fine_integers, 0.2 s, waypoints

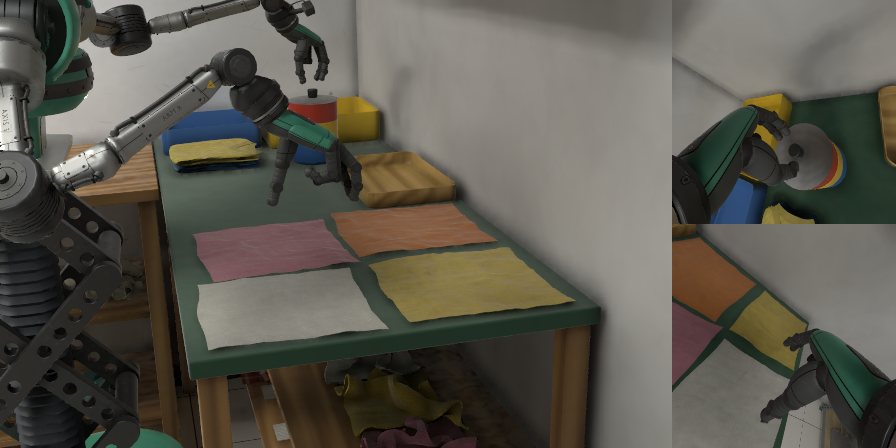R 441 -362 170, 0 0 -100, 100 0 0, 96, tips 15 -12 123, 23 106 124, 6 106 125, -11 40 76, -22 38 75. L 603 514 207, 0 -1 -100, -81 -59 0, 41, tips 15 -19 124, 24 -75 125, 6 -75 125, -10 -40 66, -21 -39 60. Base. Camera 227 -1599 533, 19 93 -31, 98 -21 -4
44139,-36241,16974,-22216,-22210,3,9600,1503,-1214,12303,2315,10552,12429,585,10632,12533,-1067,4006,7627,-2166,3757,7536,60296,51410,20654,27949,-14187,125,4115,1514,-1877,12413,2395,-7460,12513,618,-7524,12493,-994,-4022,6579,-2149,-3898,5966,0,0,0

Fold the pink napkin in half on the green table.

44129,-36250,16971,-22213,-22212,2,9600,1492,-1200,12307,2262,10564,12424,544,10632,12533,-970,3976,7003,-2123,3845,6136,60296,51414,20656,27950,-14187,125,4110,1445,-1807,12414,2392,-7467,12510,621,-7552,12496,-1005,-4040,6558,-2120,-3901,5981,5,2,1
